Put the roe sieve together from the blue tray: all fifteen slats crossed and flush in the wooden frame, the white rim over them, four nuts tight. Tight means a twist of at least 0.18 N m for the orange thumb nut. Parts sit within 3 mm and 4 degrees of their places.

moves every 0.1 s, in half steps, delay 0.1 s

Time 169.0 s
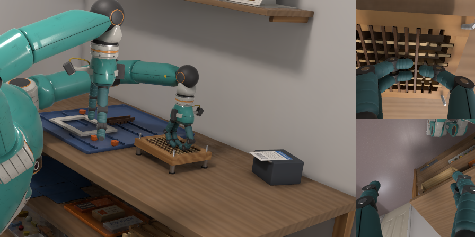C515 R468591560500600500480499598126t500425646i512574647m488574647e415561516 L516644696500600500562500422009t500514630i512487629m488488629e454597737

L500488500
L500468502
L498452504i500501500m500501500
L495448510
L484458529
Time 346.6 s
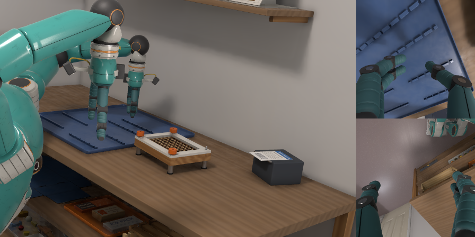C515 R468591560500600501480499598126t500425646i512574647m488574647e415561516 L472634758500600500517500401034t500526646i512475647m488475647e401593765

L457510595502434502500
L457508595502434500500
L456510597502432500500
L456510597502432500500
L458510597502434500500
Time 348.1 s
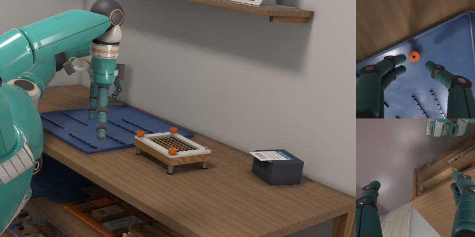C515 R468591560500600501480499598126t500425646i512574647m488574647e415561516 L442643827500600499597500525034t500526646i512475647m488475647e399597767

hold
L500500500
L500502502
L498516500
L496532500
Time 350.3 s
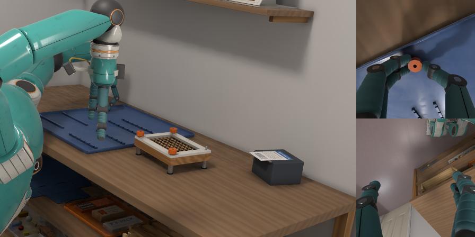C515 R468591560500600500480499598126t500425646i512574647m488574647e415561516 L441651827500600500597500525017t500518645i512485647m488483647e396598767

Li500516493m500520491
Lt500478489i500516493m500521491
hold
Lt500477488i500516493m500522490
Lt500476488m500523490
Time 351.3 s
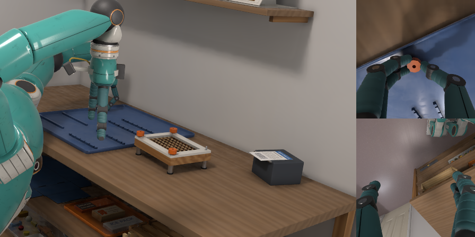C515 R468591560500600500480499598126t500425646i512574647m488574647e415561516 L441652827500600500597500525014t500516645i512485646m488484647e396598767

L504462496500498500500i500521491m500526488
L515462479500490500500t500473485i500522490m500526487
L530470460500478500500t500472485m500527487
L545480441500468500500t500472484i500523489
L558486427500460500500t500471484
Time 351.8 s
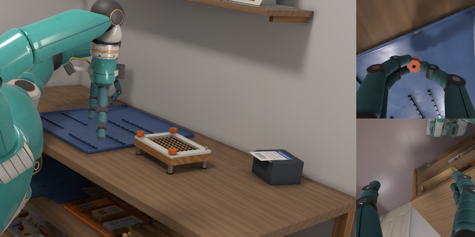C515 R468591560500600500480499598126t500425646i512574647m488574647e415561516 L444644822500600500594500533014t500516644i512485646m488484647e395597767

L565488418500456500500
L565488416498454500500
L565488414498454500500
L565488414498454500500
L565488416500454498500
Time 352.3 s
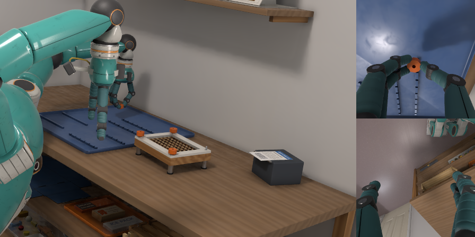C515 R468591560500600500480500598126t500425646i512574647m488574647e415561516 L461640800500600500574500568014t500515644i512485646m488484647e396596767

L565488416500454498500
L563488416498454500500e546496493
L563488416498454500500
L565486416500454500500
L563488416500454500500
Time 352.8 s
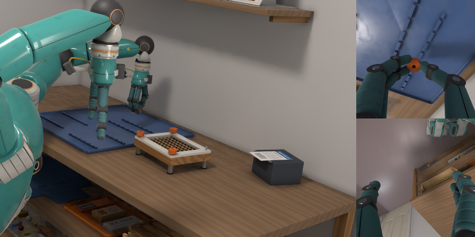C515 R468591560500600500480500598126t500425646i512574647m488574647e415561516 L479636777500600500538500592014t500515644i512485646m488484647e407596765

L565488416498454500500
L565488416498454500500
L565488416500454498500
L563490416500454498500e566488466
L563490416500448500500t500472484m500528486
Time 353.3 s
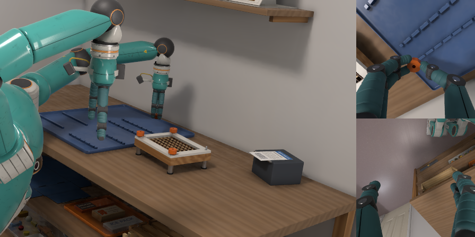C515 R468591560500600500480500598126t500425646i512574647m488574647e415561516 L497633754500600500496500600014t500515644i512485646m488484647e425596760

L565488416500444500500
L565492416500452500500
L565494414500460498500
L565496416500462498500
L565496416500460500500
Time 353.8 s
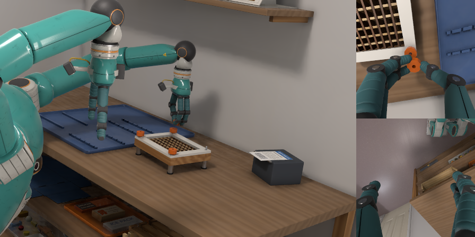C515 R468591560500600500480500598126t500425646i512574647m488574647e415561516 L514630731500600500453500588014t500515644i512485646m488484647e444593746

L565496414500456500500
L563498414500456498500
L561498418500456498500
L560500422500458498500
L547502439502468500500
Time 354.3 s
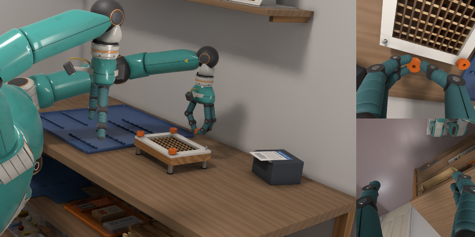C515 R468591560500600500480500598126t500425646i512574647m488574647e415561516 L532630708500600500422500562014t500515644i512485646m488484647e462592722

L530504462502480500500
L515502483500490498500
hold
hold
hold
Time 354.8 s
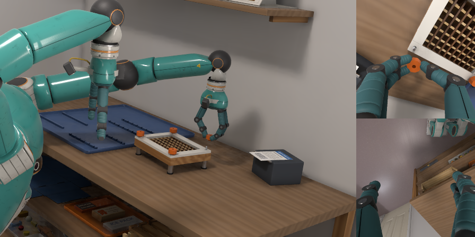C515 R468591560500600500480500598126t500425646i512574647m488574647e415561516 L539630698500600500412500547014t500516644i512485646m488484647e467592706

L495504486500498500500
L489506475500494500500
L489508477e493488518
L491512484500498500500e491476513
L496514492500498500500e490478507
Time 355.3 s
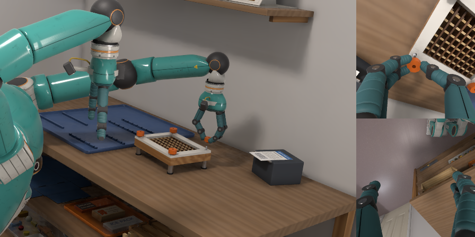C515 R468591560500600500480499598126t500425646i512574647m488574647e415561516 L537631694500600500411500545014t500516644i512485646m488484647e466591709

L498518498e494486504
L500516500e498492502
L500514500e498494502
L500510502e500494500
Le500496500
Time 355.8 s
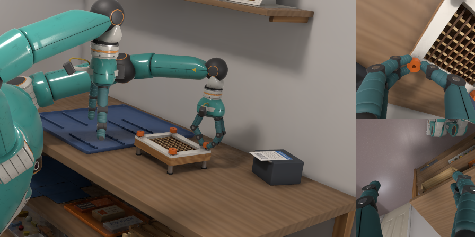C515 R468591560500600500480499598126t500425646i512574647m488574647e415561516 L537636693500600500410500545014t500516644i512485646m488484646e465588711

L500502502
hold
L500502502500506500500
L500500502500546500500
L502500504500588502500
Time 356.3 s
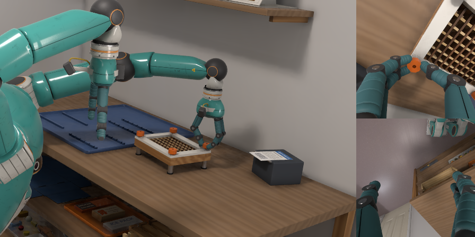C515 R468591560500600501480499598126t500425646i512574647m488574647e415561516 L537636693501600500411501546014t500516644i512486646m488484646e464587711

L502500504500606502500
L502500504500610500500
L502500502500610500500
L504500502502610500500
L504500502502608500500
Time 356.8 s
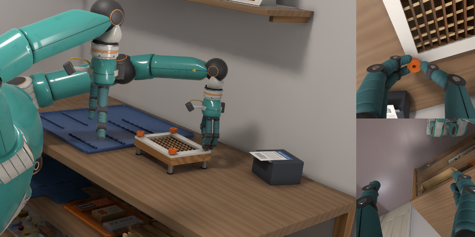C515 R468591560500600500480499598126t500425646i512574647m488574647e415561516 L537636693500600499485501599014t500516644i512486646m488484646e465589711

L504500502500610500500
L504500500500610500500
L504500498500610500500
L504500498500610500500
L504500498500610498500
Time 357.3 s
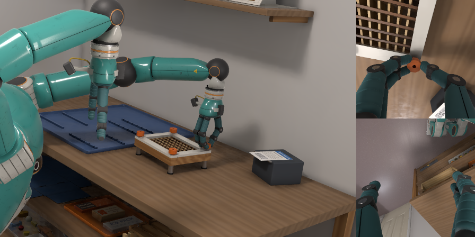C515 R468591560500600500480499598126t500425646i512574647m488574647e415561516 L538636694500600499578501563014t500516644i512486646m488484646e466591710

L502500496500610498500
L502500496500610500500
L502500496500612500500
L502500496500610498500
L500500496500610498500
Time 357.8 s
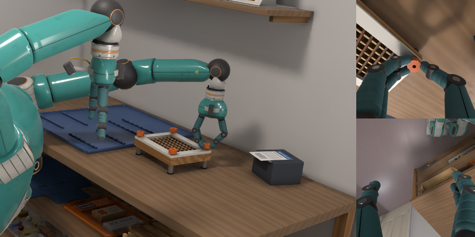C515 R468591560500600500480499598126t500425646i512574647m488574647e415561516 L538636693499600500594501466014t500516644i512486646m488484646e467592708

L500500496500612500500
L498500496500610500500
L498500496498610500500
L498500496498610500500
L498500498498610500500
